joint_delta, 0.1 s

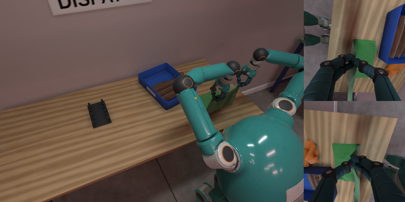R joints 120 106 -67 131 114 -95 -125, 364 -306 197, 15 0 -99, -99 -1 -15, 0, tips 0 -6 145, 12 0 145, -12 5 147. L joints 144 35 -80 104 -66 86 100, 362 -73 200, 15 0 -99, 99 2 15, 0, tips 0 6 144, 12 -8 145, -12 -8 145. Torso joints 410. Base. Camera -80 674 977, 57 -39 -72, -55 -84 1

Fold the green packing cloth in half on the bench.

R497505499503503505498500t500508496i500498499m500493497 L497501501505502497505500t500496498i500502499m500505498 B500500500
